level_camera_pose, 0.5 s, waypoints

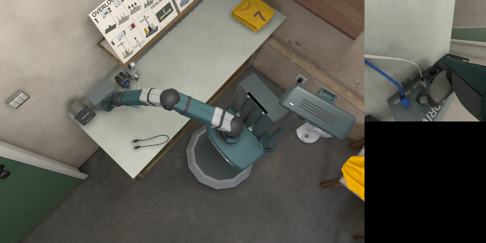R -481 1539 633, -28 64 71, -63 44 -64, 14, tips 17 27 107, 17 67 108, 7 44 72. Base. Camera 1583, -2 95 31, 100 2 0
R380885408472564571437544436014t500500500i500500500m500500500 B500500500

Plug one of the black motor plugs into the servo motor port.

R388868396468564570440543433014i500501500m500500502
